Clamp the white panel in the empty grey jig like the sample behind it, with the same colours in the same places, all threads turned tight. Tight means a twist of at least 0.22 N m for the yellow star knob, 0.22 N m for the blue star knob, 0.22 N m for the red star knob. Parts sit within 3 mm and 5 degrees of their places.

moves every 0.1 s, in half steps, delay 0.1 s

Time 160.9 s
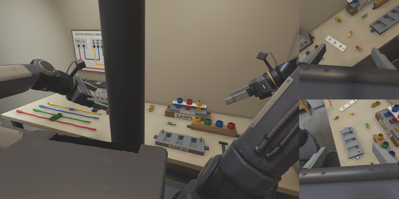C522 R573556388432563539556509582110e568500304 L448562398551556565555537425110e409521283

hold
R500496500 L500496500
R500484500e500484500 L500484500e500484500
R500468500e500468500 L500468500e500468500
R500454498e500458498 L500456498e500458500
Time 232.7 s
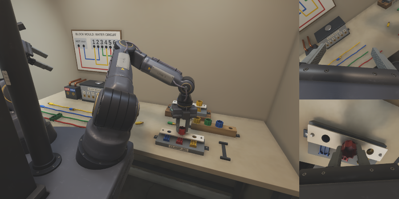C522 R537610412501600500600499497033e468520431 L378533438551556565555537425110e340492323

R500502498500606500500e493526509
R500502498500600500500
R500502498500566500500
hold
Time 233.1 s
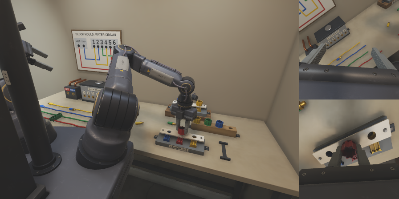C522 R537610412500600499572499431033e467525433 L378533438551556565555537425110e340492323

hold
R500502498500500500500
hold
R500502498500500500511
hold
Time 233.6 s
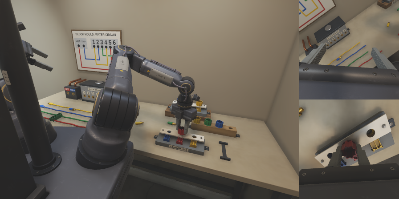C522 R537610412501600500569499427033e466525433 L378533438551556565555537425110e340492323

hold
hold
hold
R502498498500498500500
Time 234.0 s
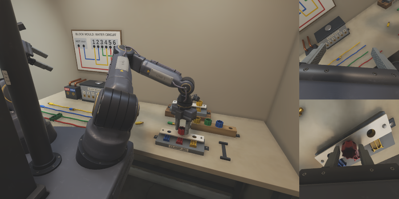C522 R537610412501600499569499427044e466525433 L378533438551557565555537425110e340492323

R500498498500492500500
R500498498500456500500e502496498
R500498498500416500500
R500498498500396500500e507480493
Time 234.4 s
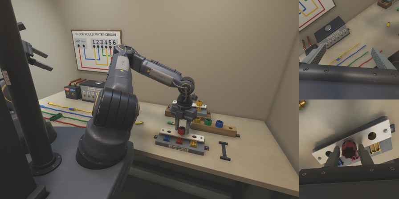C522 R537610412501600499588499452044e467523432 L378533438551557565555537425110e340492323

R500500498500394500500
R500500498498392500500e509476491
R500498500498392500500e507478491
R500498500500394502500
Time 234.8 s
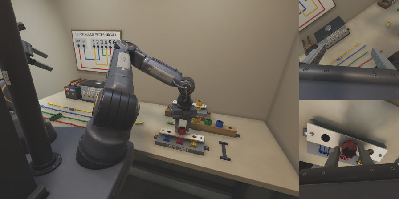C522 R537610412501600499596500528044e468519430 L378533438551556565555537425110e340492323

R500498498500394502500e512472488
R502500498500390500500
R500500498500390500500e512472486
R500498498500392500500
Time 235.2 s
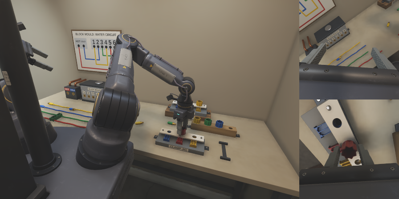C522 R537610412500600500548500588044e471512427 L378533438551556565555537425110e340492323

R500498498498392500500e514470484
R500498498500392500500
R500500498500394500500e517470481
R500500498500390502500
